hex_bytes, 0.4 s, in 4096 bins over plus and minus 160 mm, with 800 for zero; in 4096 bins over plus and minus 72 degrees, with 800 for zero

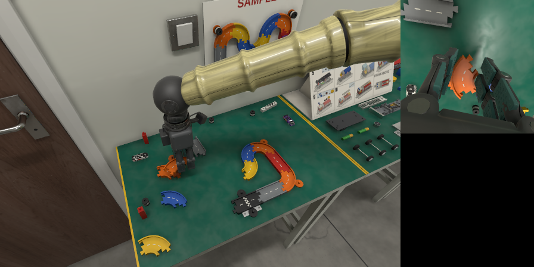R -75 516 392, 0 100 0, 31 0 -95, 41. Base. Camera 583, -4 72 69, 100 5 0

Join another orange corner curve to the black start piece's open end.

87E98D7F97FD7FC47EAAD800800800
